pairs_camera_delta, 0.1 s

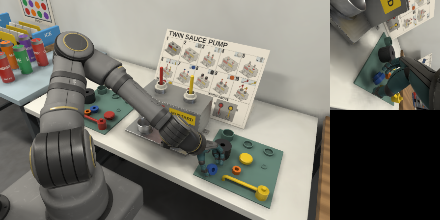R 146 174 756, 29 90 33, 71 -43 55, 50, tips 12 8 105, 21 71 106, 5 71 106. Base. Camera 616, 2 -80 -60

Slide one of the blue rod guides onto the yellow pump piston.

position x=+1 y=+0 z=-2 rotation rx=+9.0 ry=-3.8 rz=+7.0 grip=+1 thumb thumb_x=+0 thumb_y=-1 thumb_z=+0 index index_x=+0 index_y=+0 index_z=+0 middle middle_x=+0 middle_y=+1 middle_z=+0 | base forward=+0 left=+0 turn_left=+0.0
